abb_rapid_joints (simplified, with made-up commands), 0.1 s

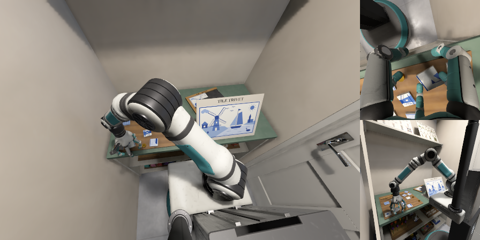R joints -56 38 98 9 53 32, 325 448 50, -20 -6 -98, 93 29 -20, 94, tips 0 -52 147, 49 -16 146, 33 45 147, -34 45 147, -49 -16 146. Torso joints 644. Base. Head -8 56. Camera 12 180 777, 55 -8 -83, -13 -99 0
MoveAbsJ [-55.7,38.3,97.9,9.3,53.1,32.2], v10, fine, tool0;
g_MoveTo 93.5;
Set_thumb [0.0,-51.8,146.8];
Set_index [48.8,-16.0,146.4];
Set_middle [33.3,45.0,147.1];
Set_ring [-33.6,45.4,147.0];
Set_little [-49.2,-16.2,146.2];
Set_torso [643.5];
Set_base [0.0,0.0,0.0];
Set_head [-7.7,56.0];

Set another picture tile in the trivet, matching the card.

g_MoveTo 78.5;
Set_thumb [0.0,-52.0,146.8];
Set_index [49.0,-16.3,146.4];
Set_middle [26.7,44.3,146.9];
Set_ring [-26.6,44.0,146.9];
Set_little [-49.6,-16.4,146.2];
Set_base [0.0,-0.1,0.0];
Set_head [-7.8,56.0];
